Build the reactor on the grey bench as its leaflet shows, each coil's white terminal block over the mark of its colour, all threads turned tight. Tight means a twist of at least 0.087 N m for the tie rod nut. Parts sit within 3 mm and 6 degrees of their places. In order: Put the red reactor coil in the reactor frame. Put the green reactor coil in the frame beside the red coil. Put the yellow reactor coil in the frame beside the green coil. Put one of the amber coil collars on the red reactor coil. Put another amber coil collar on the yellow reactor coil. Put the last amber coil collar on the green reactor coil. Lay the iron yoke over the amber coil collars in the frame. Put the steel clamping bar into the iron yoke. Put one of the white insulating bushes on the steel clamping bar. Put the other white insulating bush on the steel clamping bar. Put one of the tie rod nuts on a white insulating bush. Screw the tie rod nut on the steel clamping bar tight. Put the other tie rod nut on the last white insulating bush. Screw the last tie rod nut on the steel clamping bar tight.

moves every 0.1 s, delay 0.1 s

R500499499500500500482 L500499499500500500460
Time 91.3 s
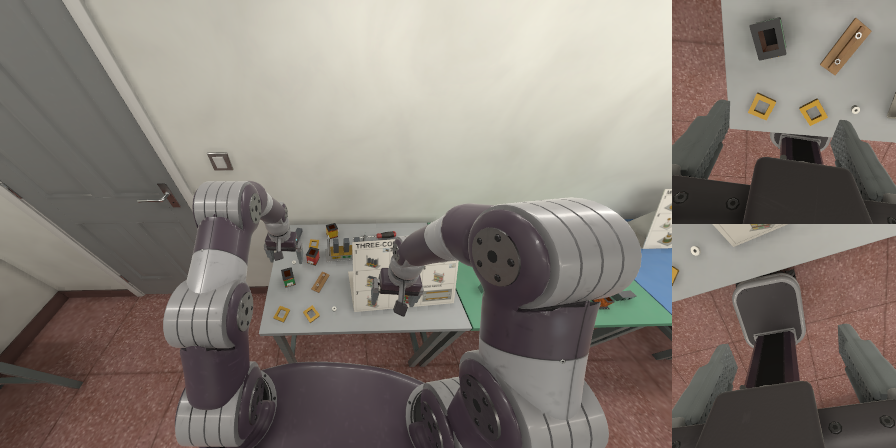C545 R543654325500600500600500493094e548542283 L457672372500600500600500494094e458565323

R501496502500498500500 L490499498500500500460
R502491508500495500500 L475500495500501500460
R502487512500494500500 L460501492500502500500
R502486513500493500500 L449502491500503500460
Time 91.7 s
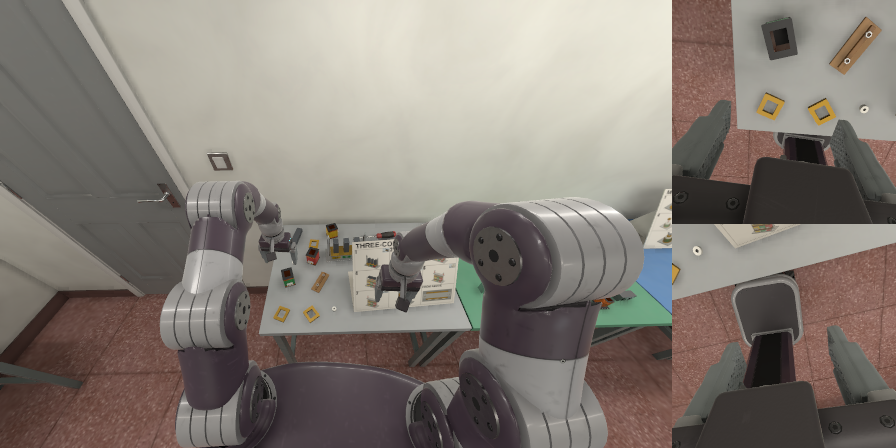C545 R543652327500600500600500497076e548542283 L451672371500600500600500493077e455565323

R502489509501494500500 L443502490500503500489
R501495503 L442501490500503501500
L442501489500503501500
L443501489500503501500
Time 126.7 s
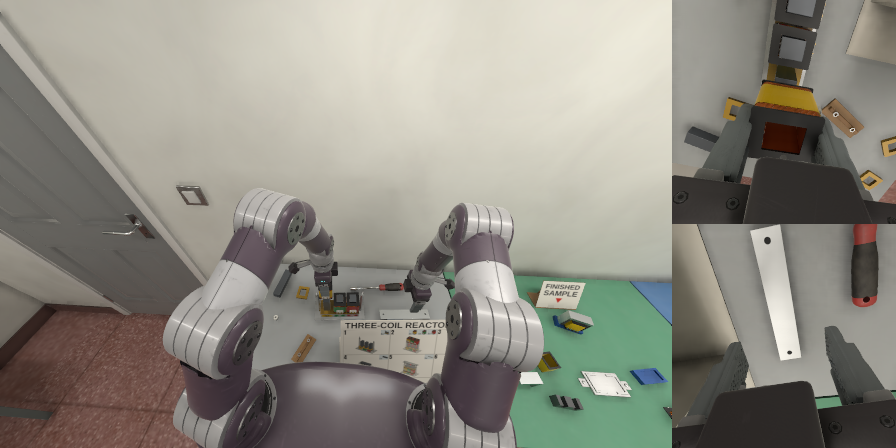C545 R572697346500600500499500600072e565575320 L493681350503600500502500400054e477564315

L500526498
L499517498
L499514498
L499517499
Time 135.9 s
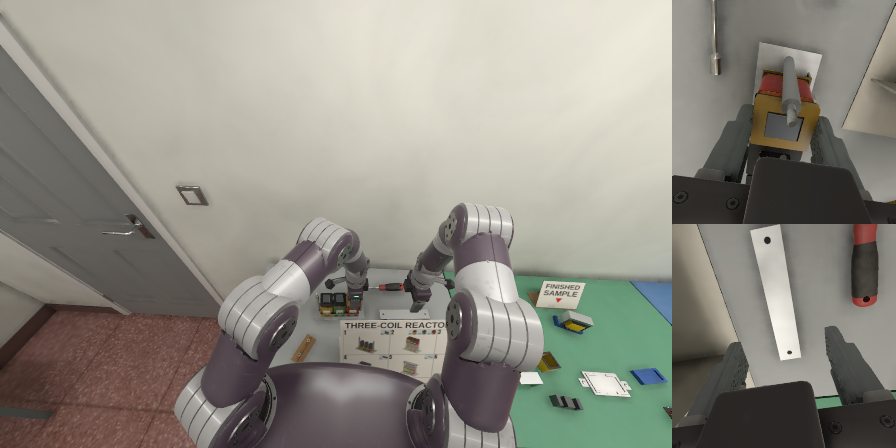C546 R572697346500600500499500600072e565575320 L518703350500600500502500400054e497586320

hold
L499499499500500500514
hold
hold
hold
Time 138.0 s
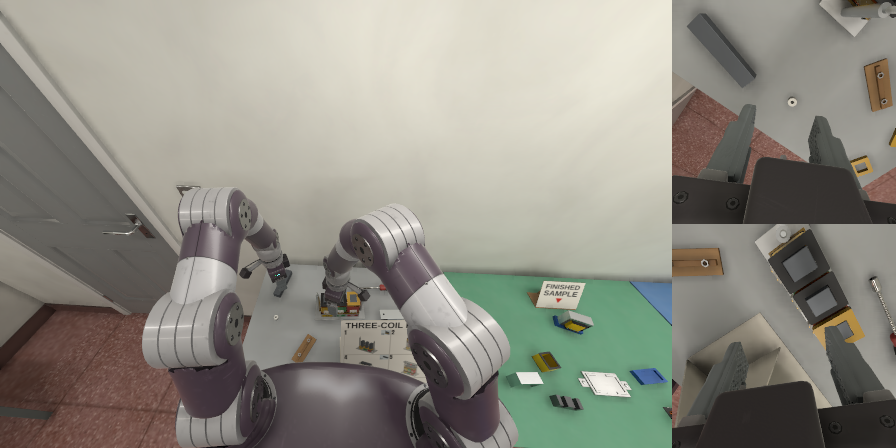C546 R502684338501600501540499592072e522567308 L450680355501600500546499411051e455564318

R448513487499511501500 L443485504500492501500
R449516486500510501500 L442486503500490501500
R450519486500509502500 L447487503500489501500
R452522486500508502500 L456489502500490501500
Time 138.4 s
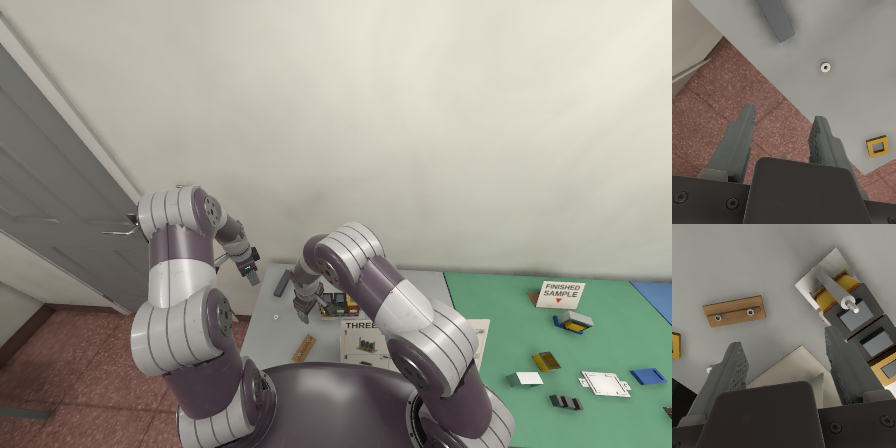C545 R481690333501600500553499585072e508574305 L427675357501600500557500418051e442563315

R453524487500507501500 L470492501499493501500
R455526488500506501500 L486496500
R456529487500505502500 L497498500500499502500
R457531487500504502500
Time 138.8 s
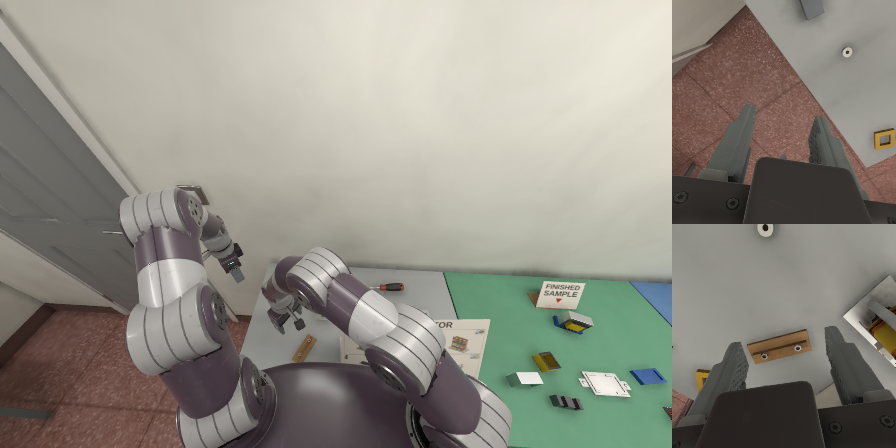C545 R461701328501600500561499579072e496587302 L417672357501600499563499422051e436564315

R461529488500503501500
R467525490501503501500
R477517493
R490508497
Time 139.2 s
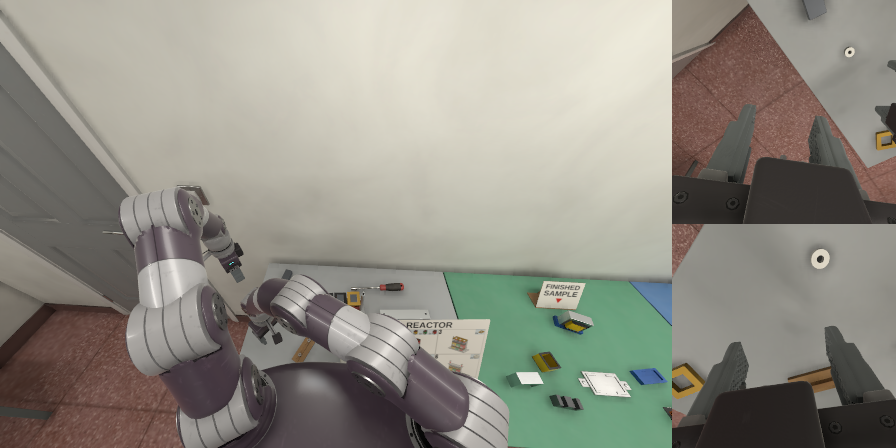C545 R446712324501600500565499576072e487603299 L417672358500600500563500423051e436563314

hold
hold
hold
R500499499
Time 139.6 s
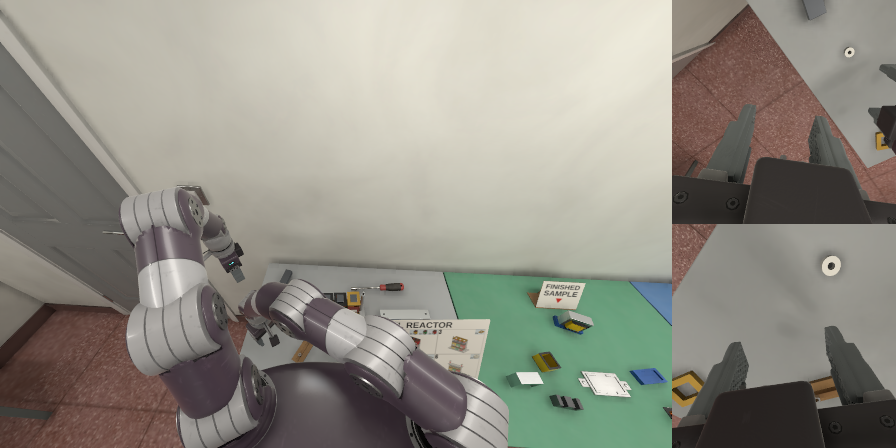C545 R445713324500600500565499576072e486606298 L417672358500600500563500423051e436563314

B499500501
B493498510
B483495527
L501498496 B471492545
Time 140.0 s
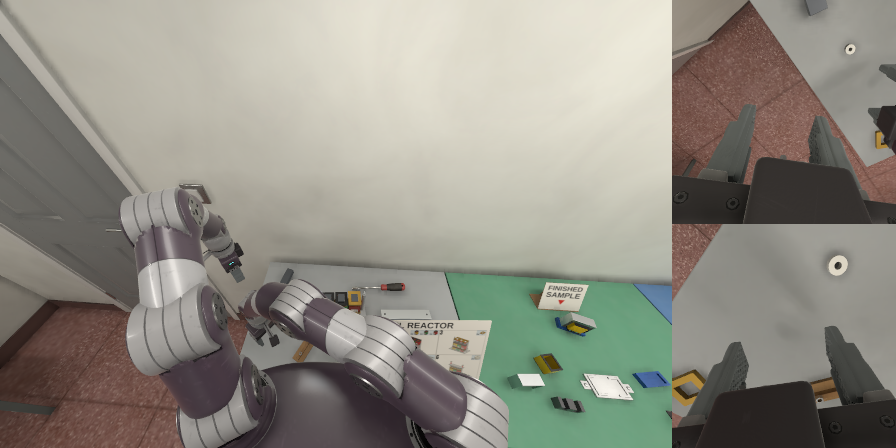C546 R445714323500600500565500576072e486606297 L417673357500600499563500423051e437563314

B463489557
B460488561
B461489560
B468491550
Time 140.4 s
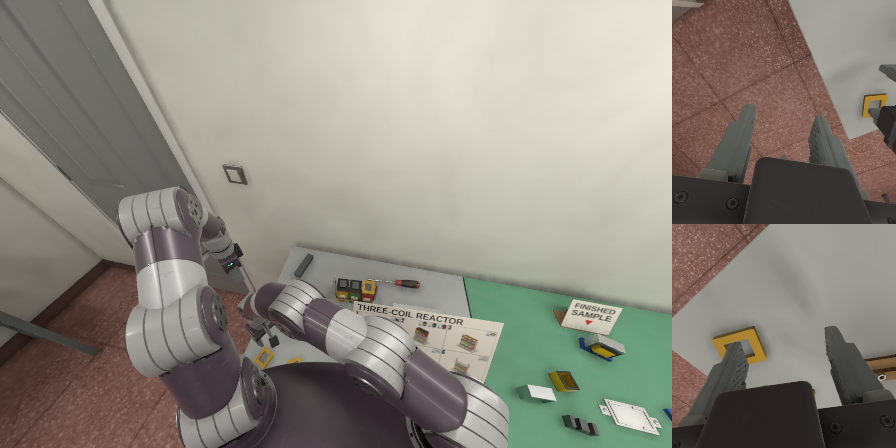C545 R445713324500600501565499576072e487606301 L417672357500600500563500423051e438563319

B479494534
hold
hold
hold
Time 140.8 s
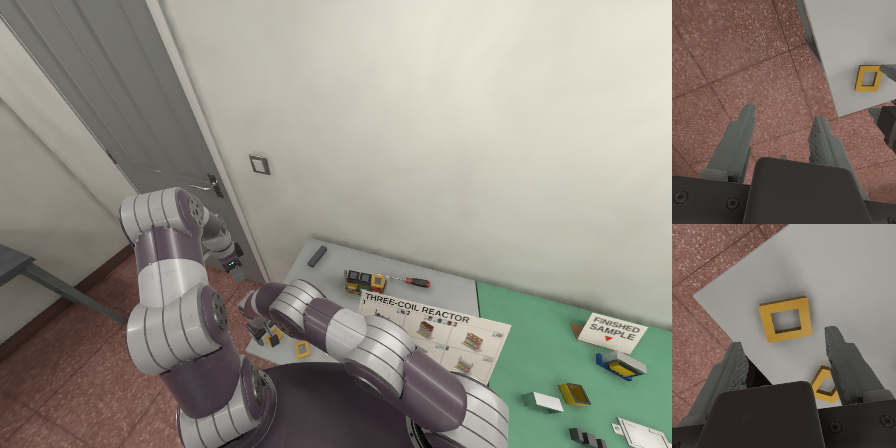C545 R444713325500600501565499576072e486606300 L416672359500600500563500423051e436564316

hold
hold
hold
hold
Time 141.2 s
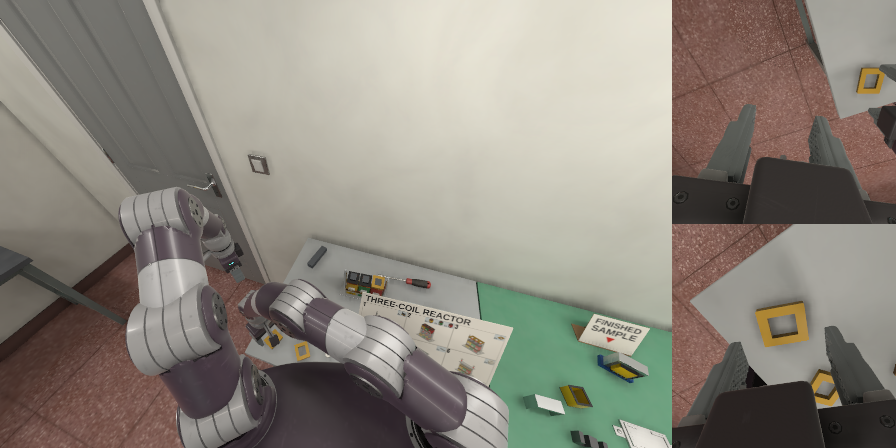C545 R444713324500600501565499576072e486606298 L417672358500600500563500423051e436563315

hold
R501502500
R501514499
R502527499
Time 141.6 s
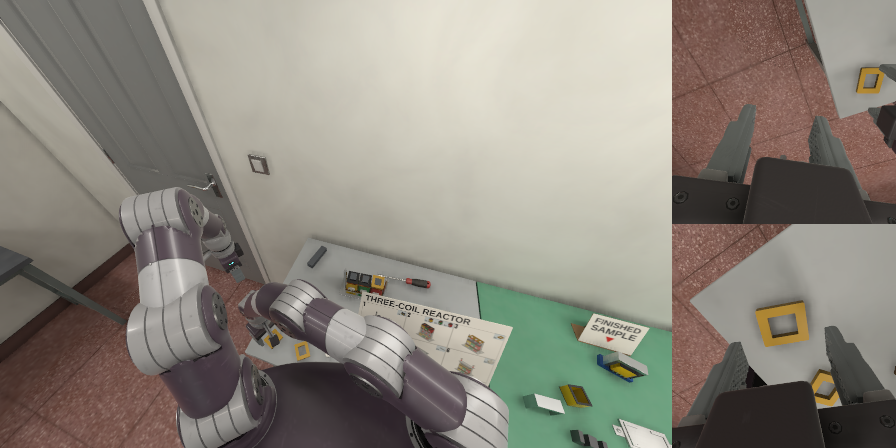C546 R444714324500600500565500576072e486607298 L417672358500600500563500423051e436563314

R502531498
R501527499
R501517499
R501507499500500501500
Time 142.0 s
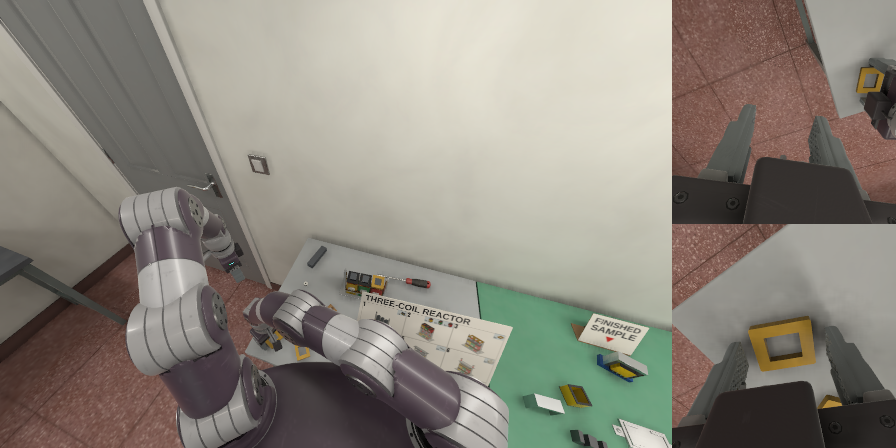C545 R445726324501600500565499576072e485617298 L417672358500600500563500423051e436563315

hold
hold
hold
R501499499500500500460
R501499499500500500460
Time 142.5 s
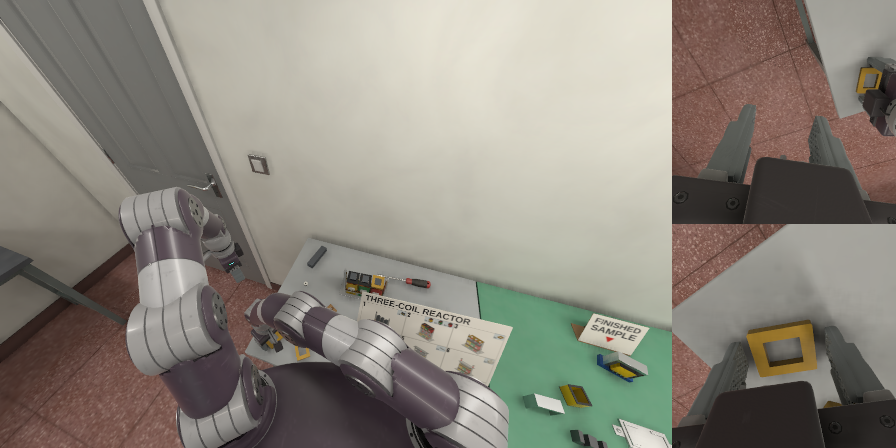C545 R445727324500600500565500576072e485619298 L417672358500600500563500423051e436563315

R501499499500500500460
R501499499500500500490
R501499499500500500490
R501499499500500500490
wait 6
R502499499
hold
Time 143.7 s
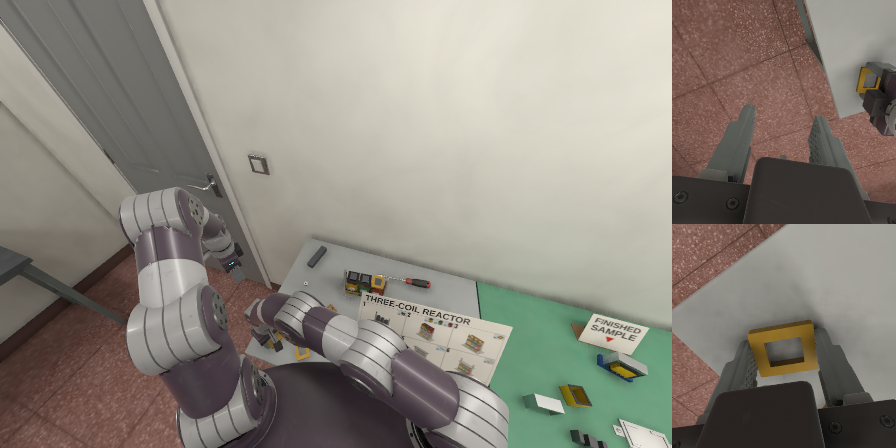C545 R445727324500600500565500576053e485619298 L417672358500600500563500423051e436563315

hold
hold
R505491502
R511482506500499500500
R522475514500498500500
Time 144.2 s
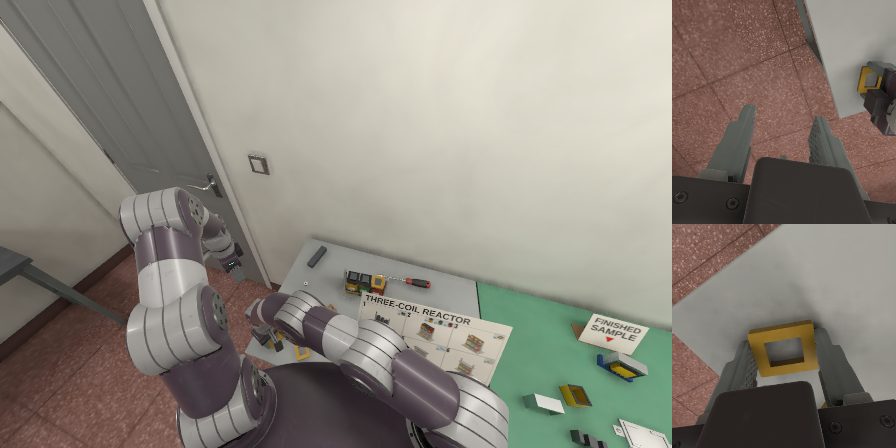C545 R446726324500600500565500576053e486618299 L417672358500600500563500423051e436563315

R534473521500497500500
R541473526500497500500
R542473526500497499500
R542473526500497498500
